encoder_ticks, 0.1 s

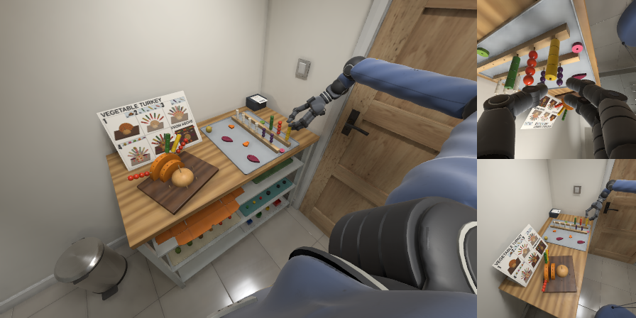R joints 114 88 -116 84 -65 43 -61, 667 -704 159, 32 65 -69, -90 43 -2, 28, tips 0 -26 177, 15 25 179, -15 24 178. Torso joints 705. Base. Camera 124 -53 665, 62 -37 -69, -51 -86 0
3340,3050,724,3005,1304,2532,1357,28,0,-26,177,15,25,179,-15,24,178,705,0,0,2048

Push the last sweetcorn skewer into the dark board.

3329,3035,725,2957,1279,2559,1325,28,0,-26,176,15,25,179,-15,25,178,705,0,0,2048
